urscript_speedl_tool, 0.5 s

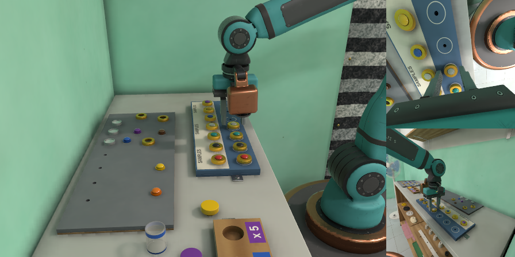R 103 373 864, 0 100 0, 100 0 3, 41. Camera 414, -1 42 91, 100 2 0

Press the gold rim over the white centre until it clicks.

speedl(in_tool([-0.002, 0.000, -0.002, 0.00, 0.00, 0.00]), a=5)
rq_move(203)
